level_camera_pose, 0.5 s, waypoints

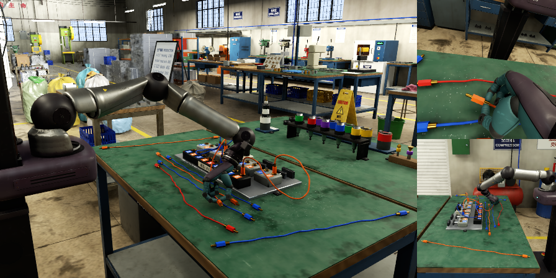R 29 495 989, 9 91 -40, -98 0 -22, 0, tips 18 34 107, 19 55 108, 7 44 66, -10 42 59, -21 40 54. Base. Camera 510, 0 27 96, 100 0 0
R507624497509591460402500478000t500500500i500500500m500500500r500500500l500500500 B500500500

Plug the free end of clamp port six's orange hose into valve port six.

R507622499506594465402500482000t501508496i501493496m500500501r500500501l500500501
